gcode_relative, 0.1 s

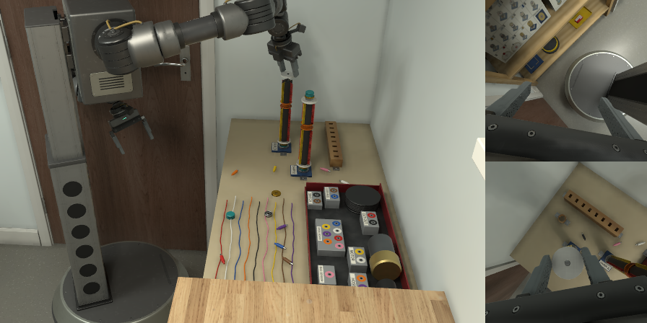R 671 -48 1088, 33 17 -93, 44 -90 0, 49. L 134 106 808, 30 -34 -89, -95 -18 -25, 110. Base. Camera -96 -1647 1814, 30 79 -53, 94 -34 1

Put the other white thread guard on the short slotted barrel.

T1 G91 G1 X0.0 Y0.0 Z0.0 A0.0 B0.0 C0.0 S43.5
